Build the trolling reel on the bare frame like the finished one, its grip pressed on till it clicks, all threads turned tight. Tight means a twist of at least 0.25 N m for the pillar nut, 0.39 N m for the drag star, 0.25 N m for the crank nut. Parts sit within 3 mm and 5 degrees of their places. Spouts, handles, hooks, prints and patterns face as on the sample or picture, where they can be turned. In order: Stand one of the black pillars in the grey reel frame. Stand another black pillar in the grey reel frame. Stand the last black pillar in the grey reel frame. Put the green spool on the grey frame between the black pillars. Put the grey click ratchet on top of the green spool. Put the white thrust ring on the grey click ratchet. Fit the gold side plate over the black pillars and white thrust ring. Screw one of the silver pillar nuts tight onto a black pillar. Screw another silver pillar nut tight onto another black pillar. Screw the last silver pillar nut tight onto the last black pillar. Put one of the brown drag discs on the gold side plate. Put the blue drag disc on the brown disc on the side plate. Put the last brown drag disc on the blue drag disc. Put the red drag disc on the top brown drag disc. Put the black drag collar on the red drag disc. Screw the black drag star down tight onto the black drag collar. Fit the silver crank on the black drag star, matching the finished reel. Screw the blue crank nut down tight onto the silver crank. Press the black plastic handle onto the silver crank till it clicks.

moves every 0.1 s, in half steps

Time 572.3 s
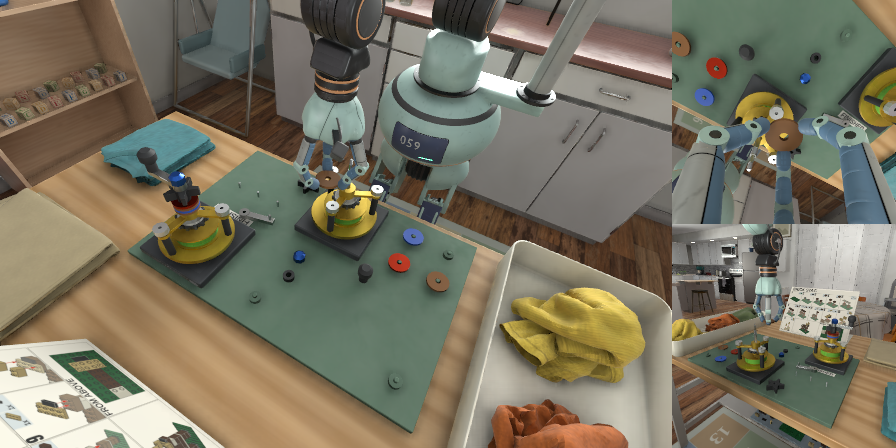C549 R504590359500600499410500544038t500473646i523514646m475514646e543467409

R552456561
R540472548
R527488533i489491495m513494495
R515506516
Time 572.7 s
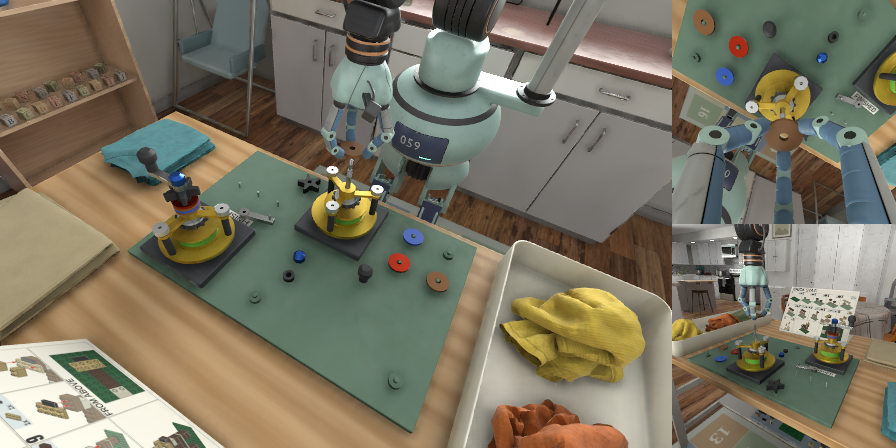C549 R513584370500600499410500544038t500473646i523514646m475514646e551460419

R505516503
R500512500
R498504500
hold
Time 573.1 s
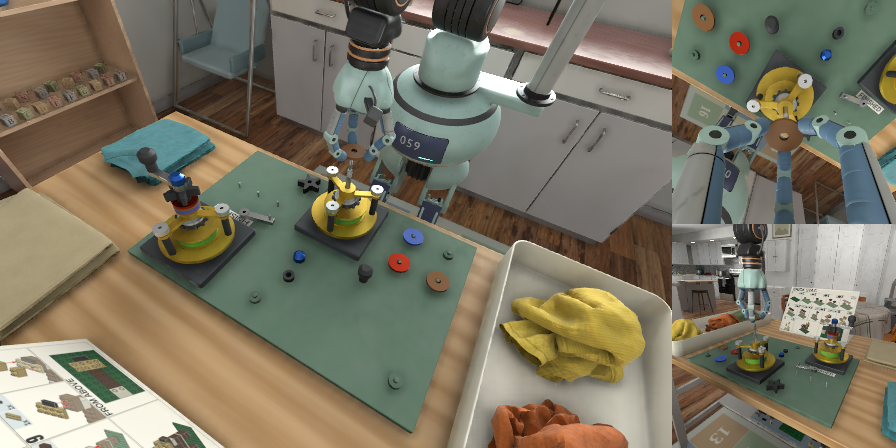C549 R514586370500600500410500544038t500473646i523513646m476514646e550460418

hold
hold
R498510500
R496522499500500498500
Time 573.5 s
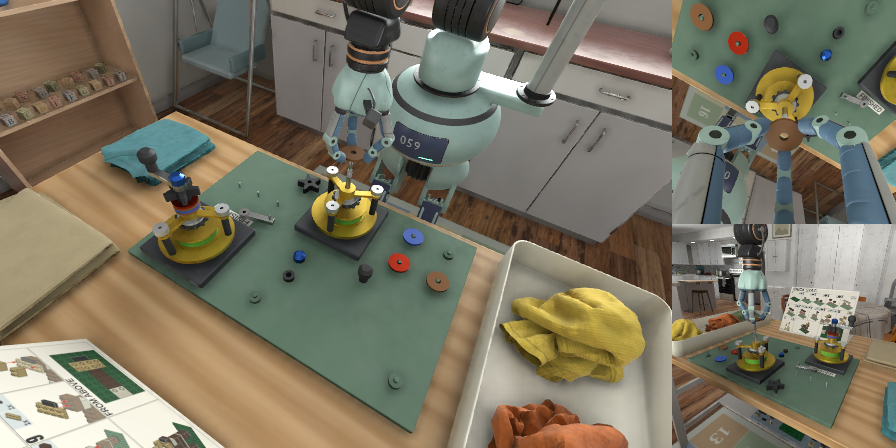C549 R513588370501600500410500544038t500473646i523513646m476514646e550461417

R496532499
R496540499m511493495
R500534502
R500526500498500500500
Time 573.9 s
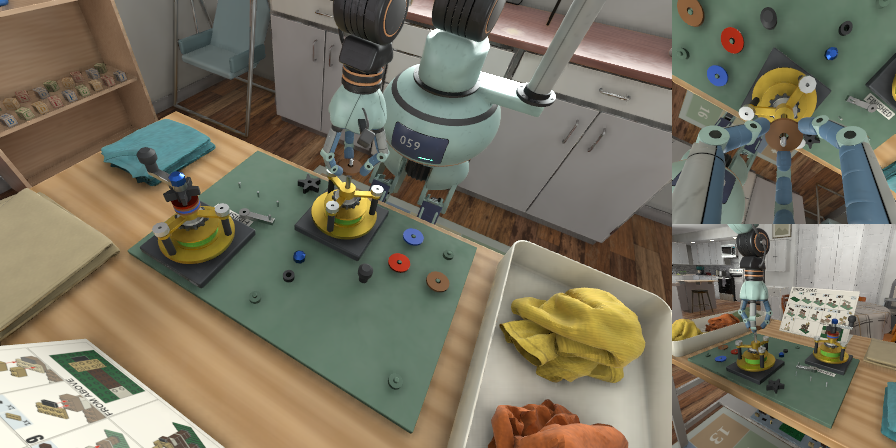C549 R513595370501600500410501544038t500473646i523513646m476514645e546464413

R500524500
R500530500
R500540500
R500546500
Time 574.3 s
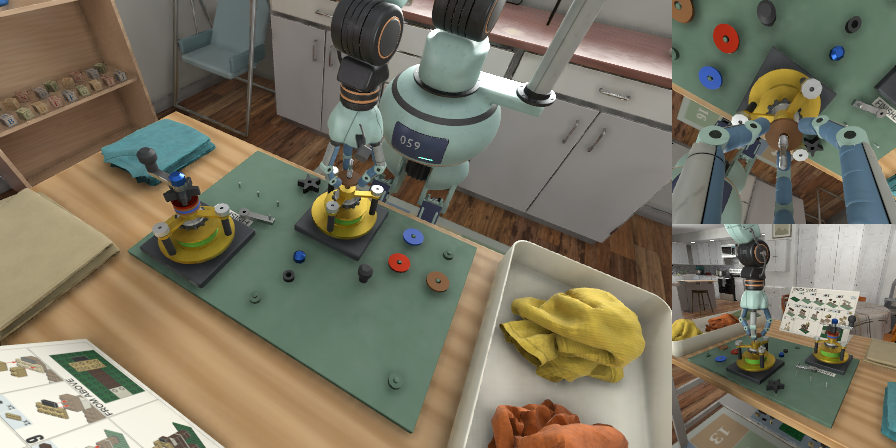C549 R513603370502600500410502544038t500473646i523513646m476514645e543467409

R500536500
R500520500
R500510500
hold
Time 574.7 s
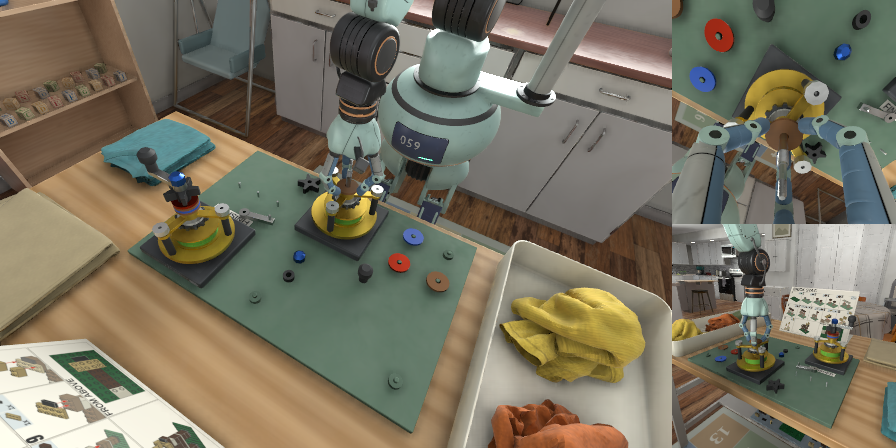C549 R513607370502600499410502544038t500473646i523514646m476514645e540469406

R500500500
hold
Rt500508497i491494497m509495497
Rt500503499i497498499m503498499
Rt500499500i501500500m499501500
Rt500497500i503501500m497502500
Rt500495500i504502500m496502500
Rt500492500i506503500m494504500
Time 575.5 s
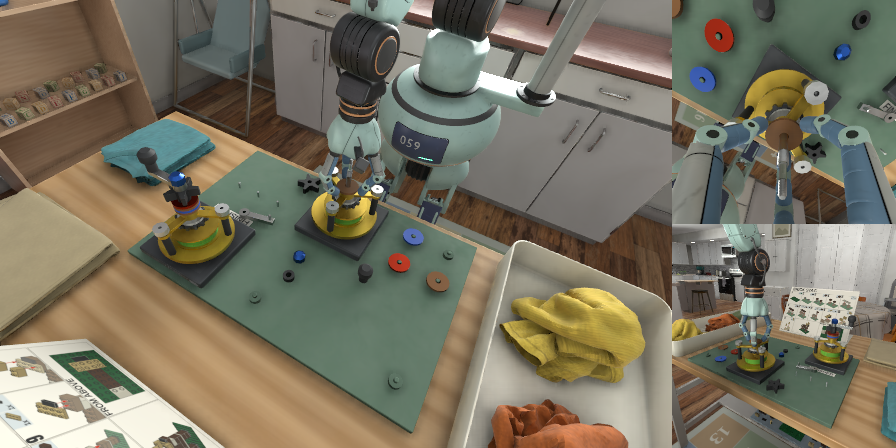C549 R513607370502600499410502544044t500470646i526515646m473515646e540469406

Rt500494500m496502501
hold
hold
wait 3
R500498500
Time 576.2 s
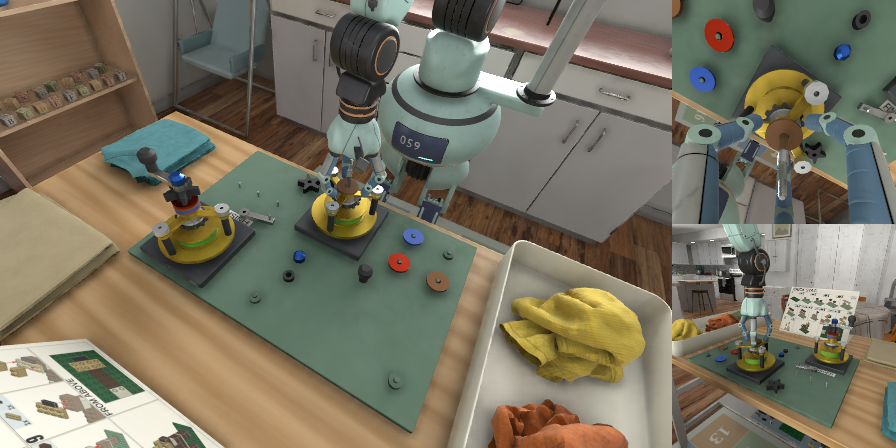C549 R513607370502600499410502544055t500464646i531517646m469517647e540469406

R500488500
R502478500
R509466498
R522460495500502500500t500499500i501501500m499501500
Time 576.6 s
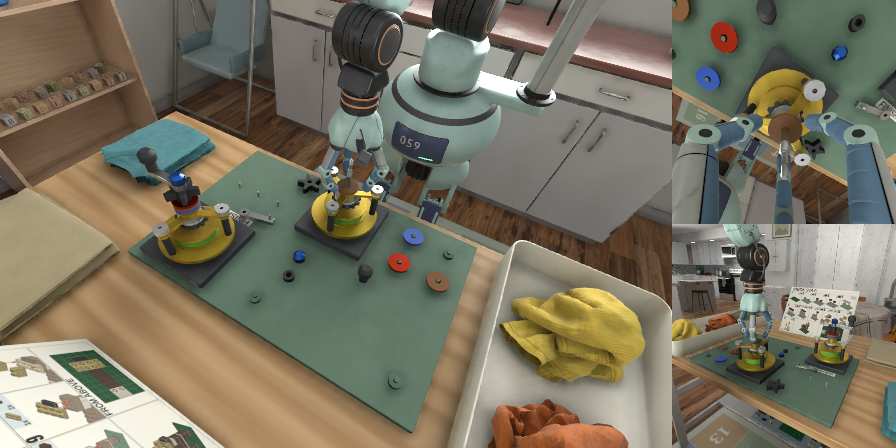C549 R514602370502600499410502544055t500464646i531517646m469517647e543467408

R546470488
R570488481502504500500
R585504476502506500500
R590516473
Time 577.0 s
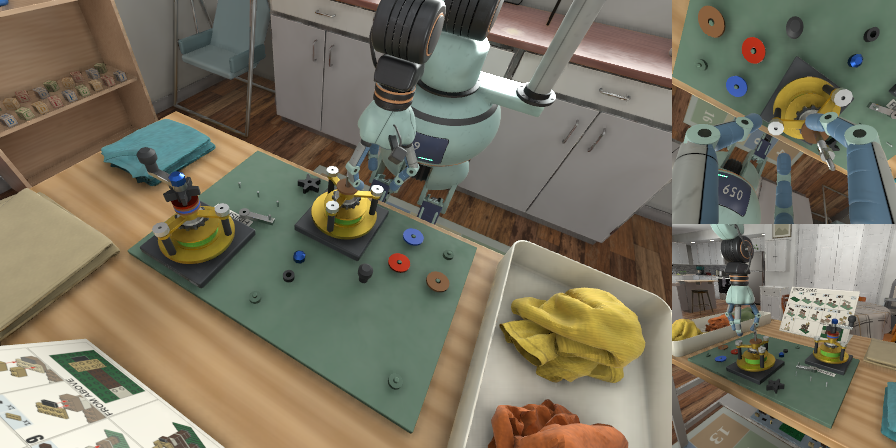C549 R527599366500600500411500546057t500463646i531518646m468518647e550464410

R590530475500504500500
R585542476500506500500
R572556479
R557570484498502500500
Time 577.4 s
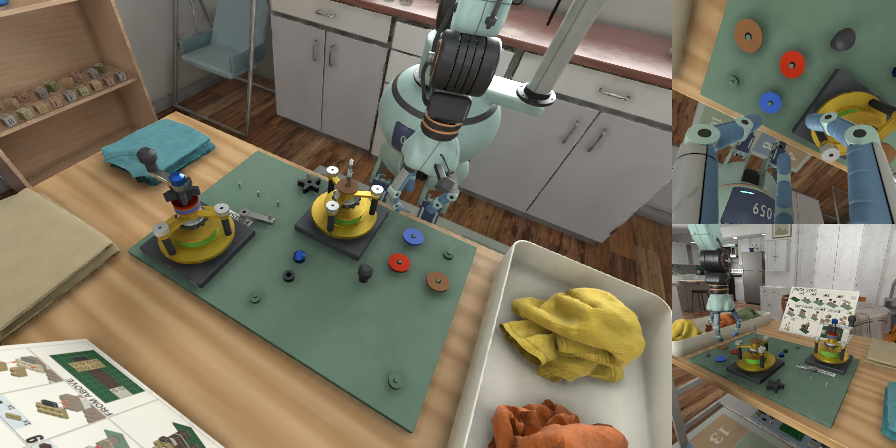C549 R546608361500600501413499549057t500463646i531518646m468518647e555468400

R535576489498502500500
R520574494
R507554497
R502532500
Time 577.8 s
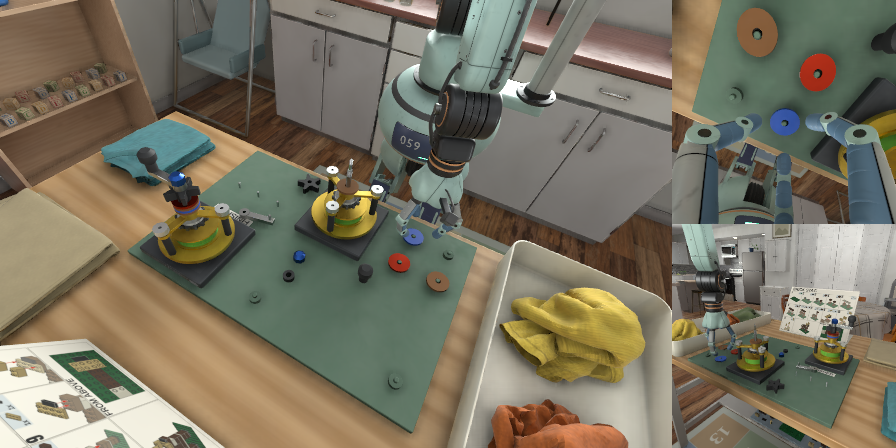C549 R551623360500600500413500550057t500463646i531518646m468518647e555477388

R500514502
hold
R500500500
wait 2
R500506502
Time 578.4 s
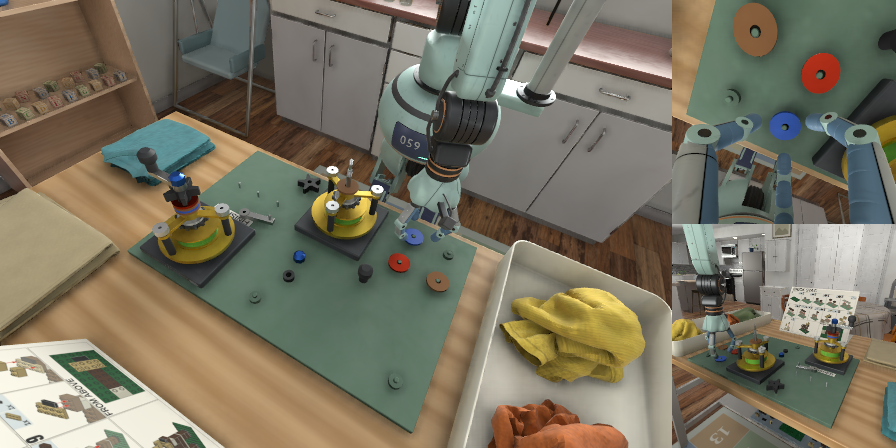C549 R551625360500600500413500550057t500463646i531518646m468518647e555479387

R501514506
R501524506
R501530504t500504500i496498500m504498500
R500526502
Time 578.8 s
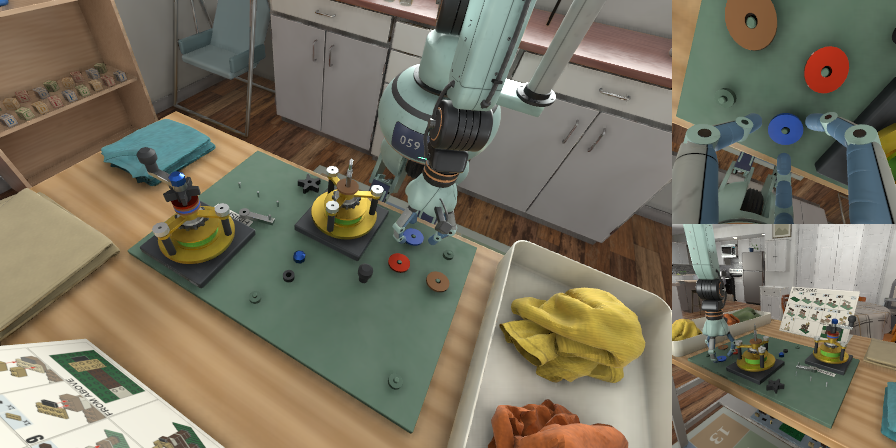C549 R551629361500600500413500550056t500464646i531518646m469518647e554482383

R500516502t500504500m504498500
R500508500t500504500i496498500m504498500
R500502500t500504500i497498500m504498500
Rt500504500i497498500m504497500
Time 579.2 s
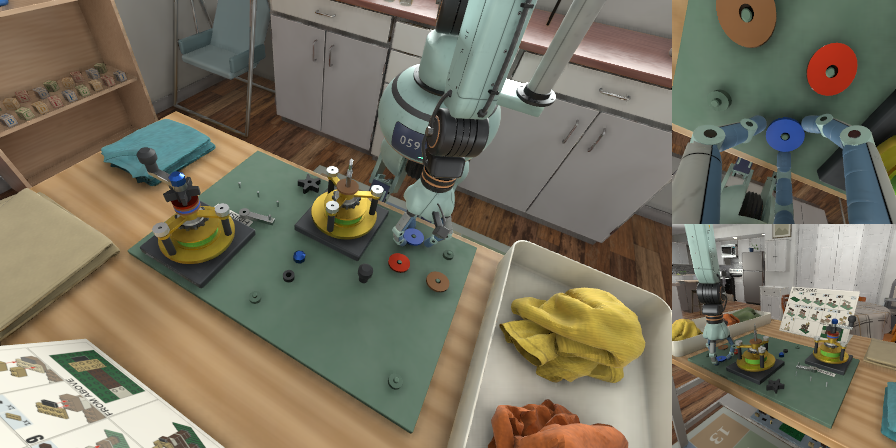C549 R551632361500600500413500550045t500469646i526516646m474515647e553484382

Rt500504500i497498500m504497500
Rt500504500i497498500m504497500
Rt500501500i499499500m501499500
Rt500504499i494496498m506497498
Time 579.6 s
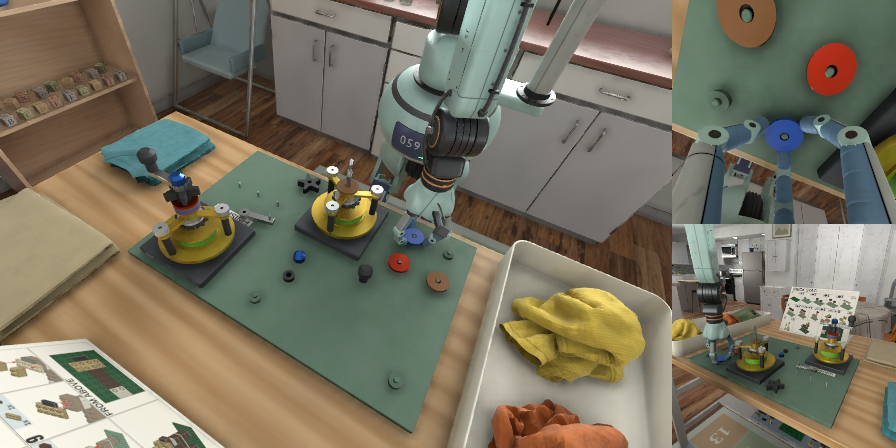C549 R551631361500600500413500550041t500472647i525515647m476514647e553484382

Rt500508497i489493496m511494495
R500498500t500511496i486492494m514492494
R500490500
R500476500
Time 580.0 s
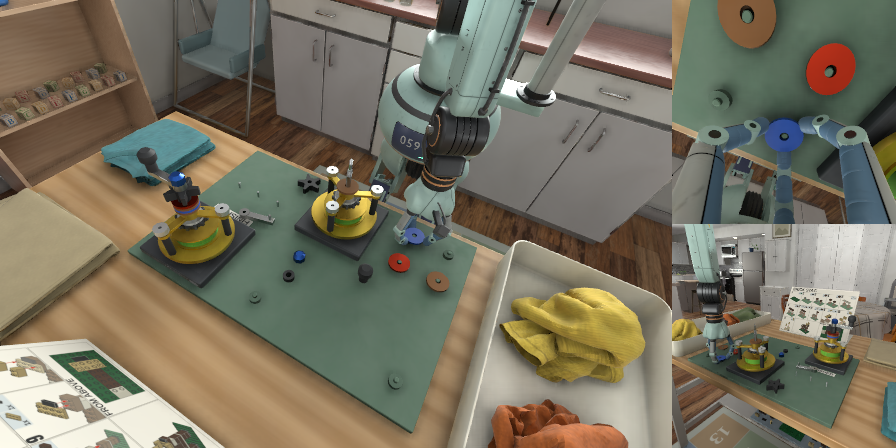C549 R551631361500600500413500550038t500473646i524513646m477513646e553483382

R495454503
R487434505i487494495
R472420506
R459416509
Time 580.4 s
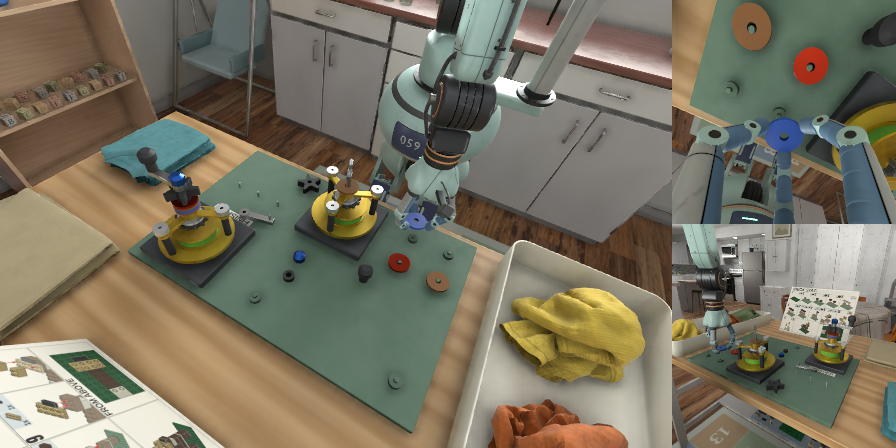C549 R548617362500600500413500550038t500473646i524514646m477513646e554473393

R449418515
R443424516
R437426516
R435430516
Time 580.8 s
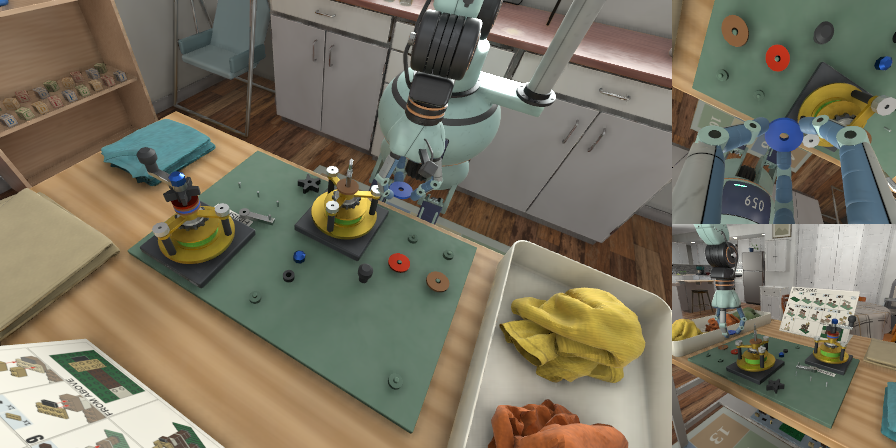C549 R538602365500600499413500550038t500473646i524514646m477513646e553464409

R432432518
R432436520
R434444518
R439454515
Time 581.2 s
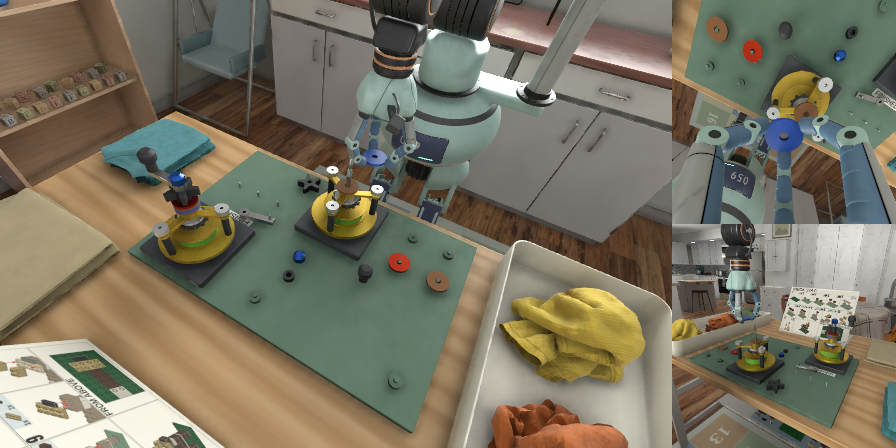C549 R521586369500600499413501550038t500473646i524514646m477513646e553459419

R452476512
R465496509
R483514504
R496520501
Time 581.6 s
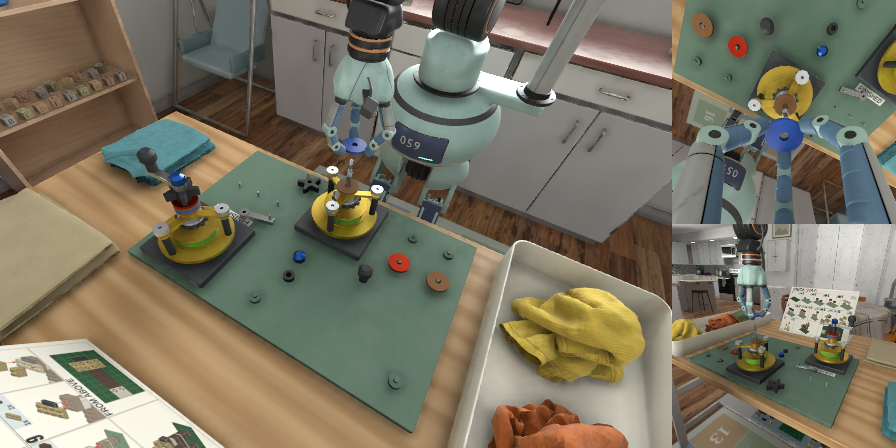C549 R513584371500600500413501550038t500473646i524514646m477513646e551460419

R500514500m512492495
hold
hold
hold
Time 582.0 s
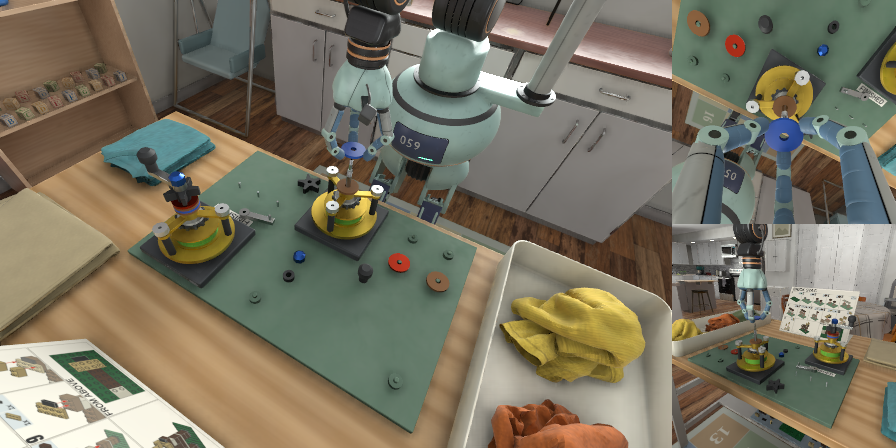C549 R513586371500600500413500550038t500473646i524514646m477513646e551460418

hold
R500510498
R498522498
R497534497498500500500
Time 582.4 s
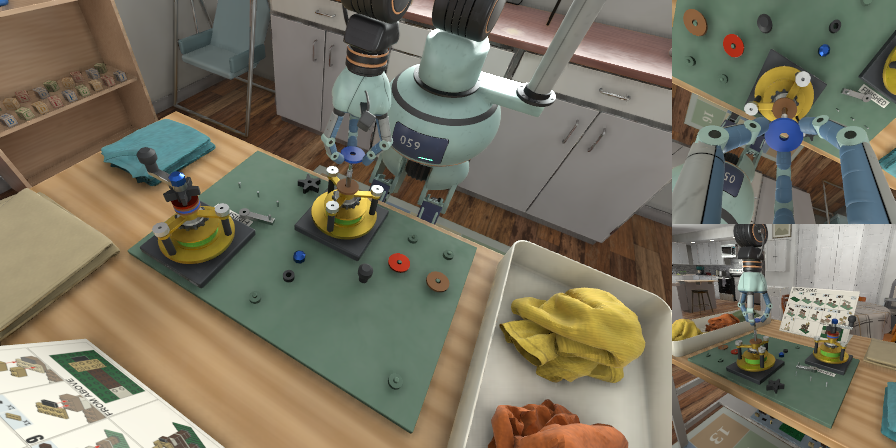C549 R513589371500600500413500550038t500473646i524514646m477513646e549461417

R498540498
R500536500
R500526500
R500522500
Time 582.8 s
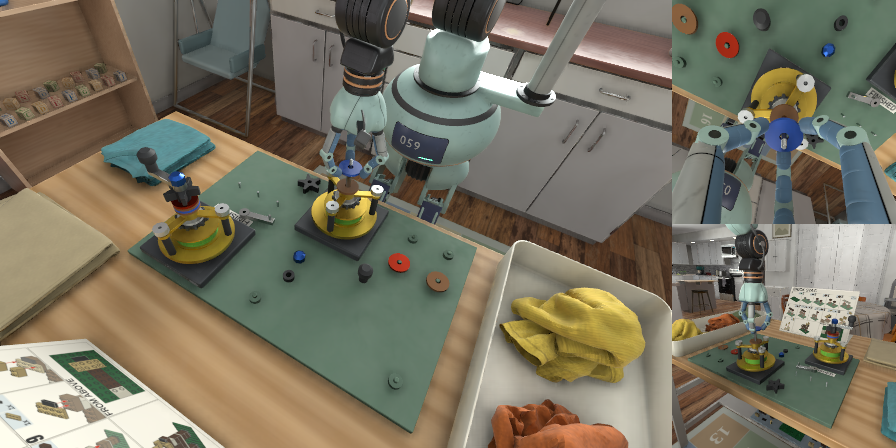C549 R513596370500600499413501550038t500473646i524514646m477513646e546464413

R500526500
R500536500
R500542500
R500536500
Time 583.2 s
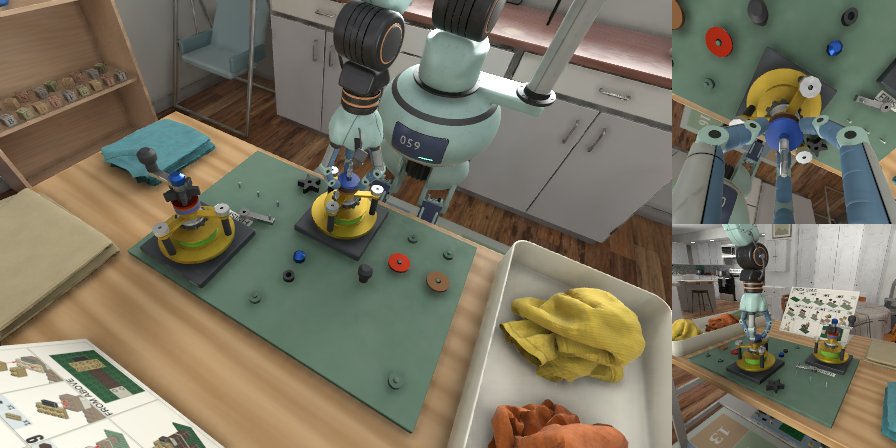C549 R513604371500600499413501550038t500473646i524514646m477513646e543467408

R500522500
hold
hold
Rt500510496i488492495
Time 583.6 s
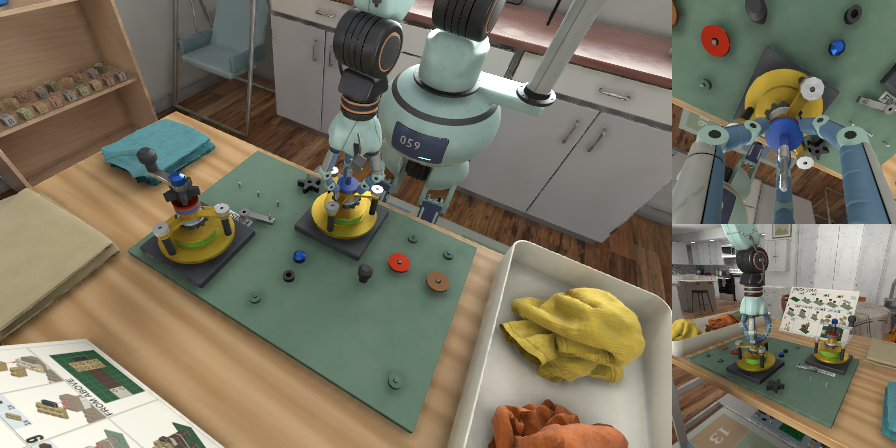C549 R513606371500600499413501550038t500473646i523514646m477513646e541469406

hold
Rt500508497i491494496m509494496
Rt500502499i497498499m503498499
Rt500499500i501501500m499500500
Rt500497500i502502500m497502500
Rt500495500i504503500m496503500
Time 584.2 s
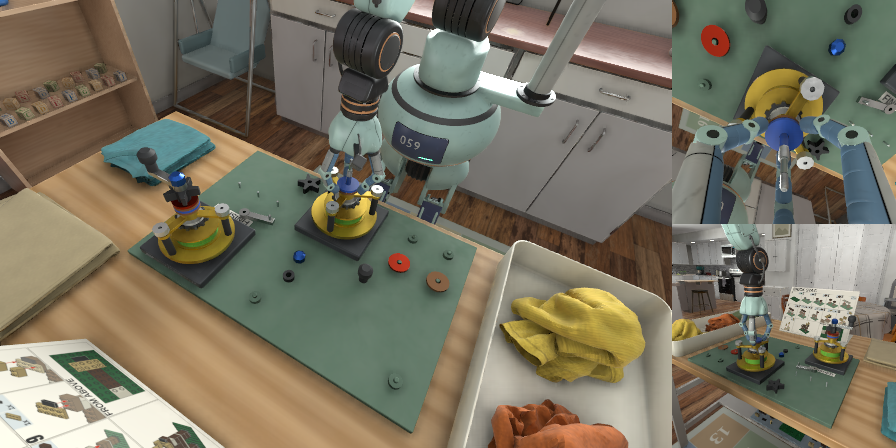C549 R513606371500600499413501550042t500471646i525515646m475514646e541469406

Rt500493500i506504500m493504500
Ri505503500
Ri503501500m496502500
Rm499501500
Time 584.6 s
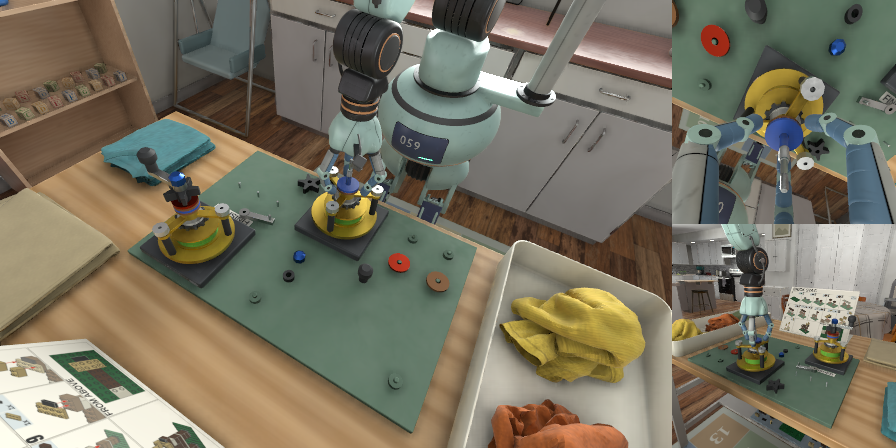C549 R513606371500600499413501550055t500464646i531518646m469518646e541469406

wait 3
R500498500
R500488500
R502472500
R510454494
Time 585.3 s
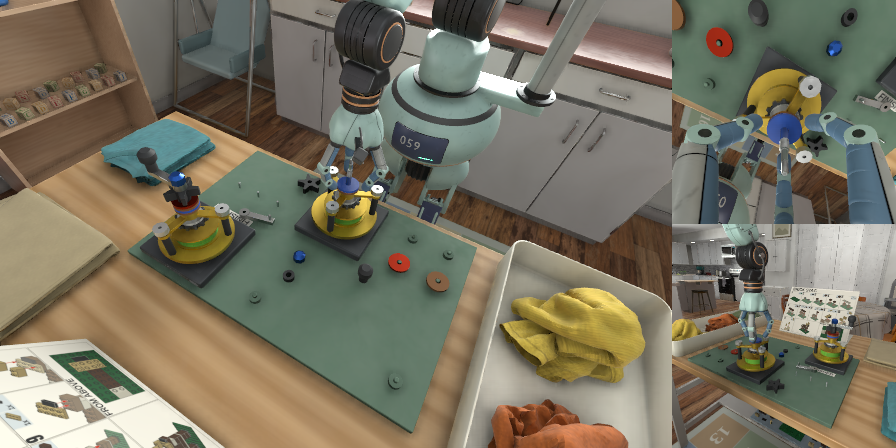C549 R513602370500600499413501550055t500464646i531518646m469518646e543467408

R520444484t500499500i501501500m499501500
R543454465
R566474445
R579498434
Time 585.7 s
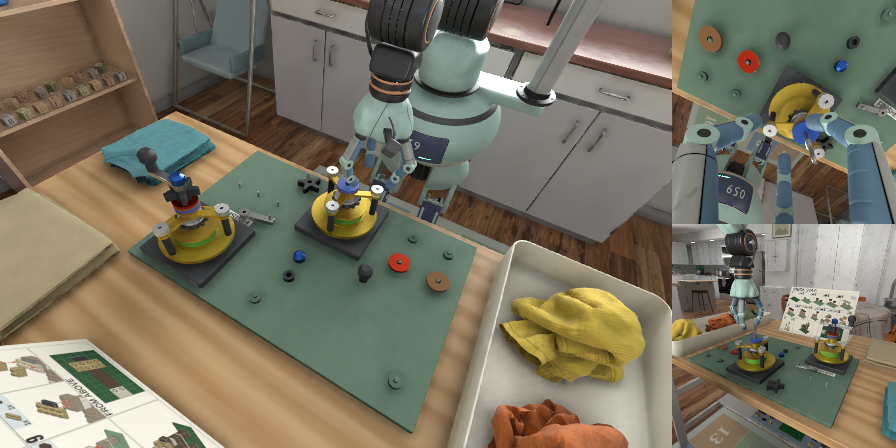C549 R524594361500600499413500550057t500463646i531518646m468518646e550463411

R581514432
R579522432500500498500
R579528434
R580536436
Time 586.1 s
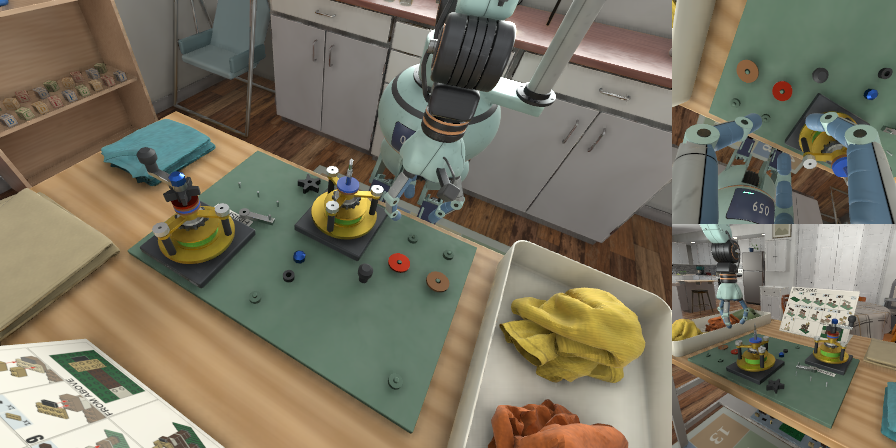C549 R542599347500600500413500550058t500463646i531518646m468519646e555467401

R575544439
R569558442
R560570450
R543578465
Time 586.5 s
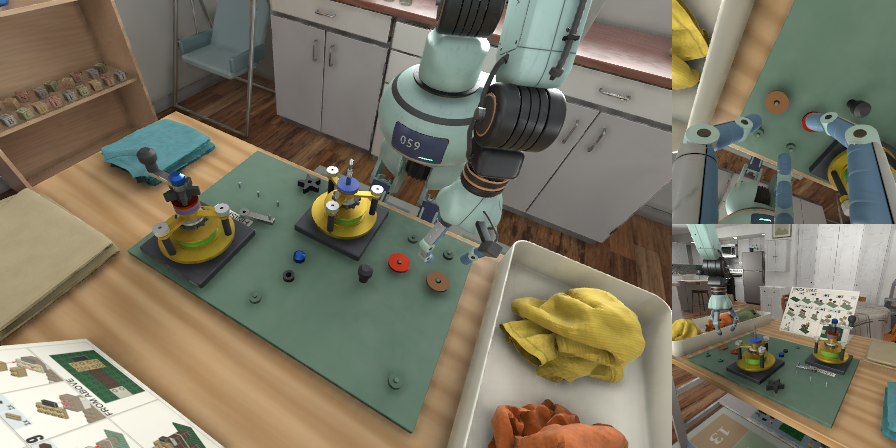C549 R556612335500600500413500550058t500463646i532518646m468519646e560477387

R526582477500500500500
R510564490
R503540497
R500518502
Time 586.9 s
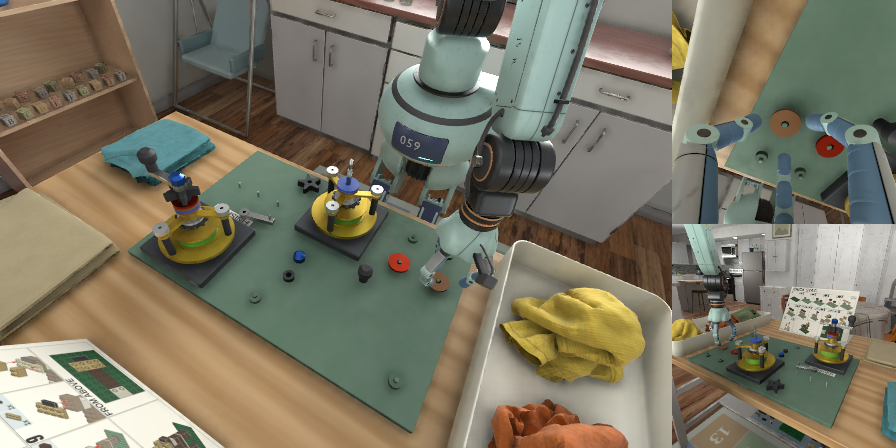C549 R559625333500600501413500550058t500463646i532518646m468519646e561487378

hold
hold
hold
R500506502
R500514502
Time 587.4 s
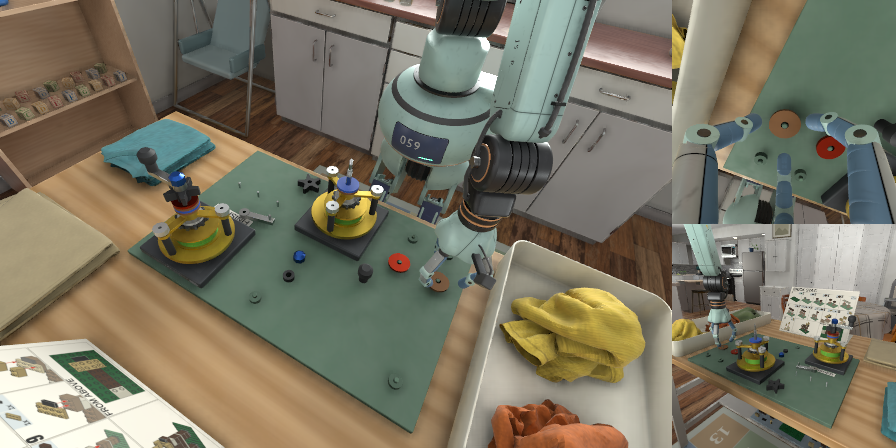C549 R559625333500600500413500550058t500463646i532518646m468519646e560487377

R500524502
R502528502t500504500i497498500m504497500
R500524502
R500516502i497498500
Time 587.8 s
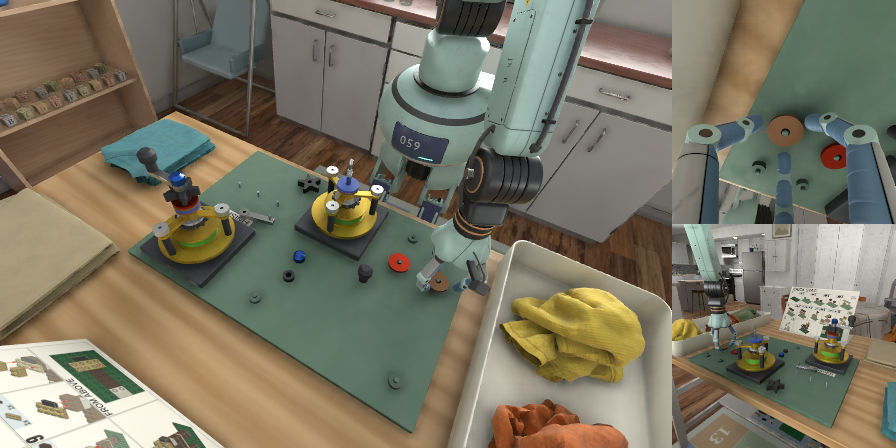C549 R559630334500600500413500550053t500466646i530517646m471517646e560491375

R500508500t500504500i497498500m504498500
Rt500504500i497498500m504498500
Ri497498500m504498500
Rt500504500i497498500m504498500
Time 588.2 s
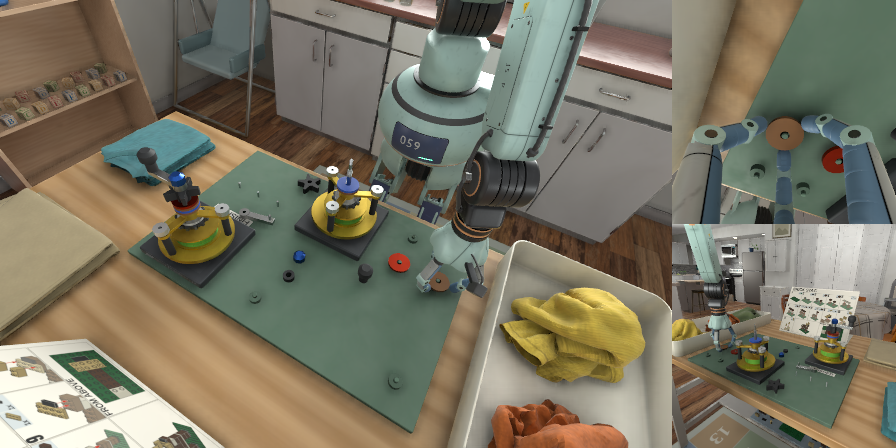C549 R559631334500600500413500550044t500470646i527515646m475514646e560491374

Rt500504500i497498500m504498500
Ri497498500m504498500
Rt500501500m503498499
Rt500505498i492495497m508495497
